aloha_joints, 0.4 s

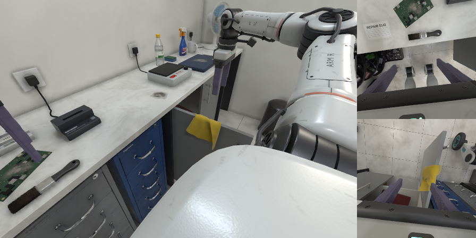R joints 10 109 -18 66 -70 91 -29, 307 -697 891, 0 0 -100, -1 100 0, 90. L joints 112 8 -85 78 110 -103 73, 441 -6 974, 0 0 -100, 0 -100 0, 128. Torso joints 216. Camera 117 -72 1198, 43 -66 -61, -84 -55 0
[1.960, 0.144, -1.476, 1.353, 1.922, -1.791, 1.270, 1.00, 0.175, 1.900, -0.314, 1.149, -1.225, 1.586, -0.505, 0.71, 0.216]

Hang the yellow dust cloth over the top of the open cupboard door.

[1.960, 0.144, -1.476, 1.354, 1.922, -1.791, 1.270, 1.00, 0.164, 1.908, -0.296, 1.139, -1.219, 1.599, -0.509, 0.71, 0.216]
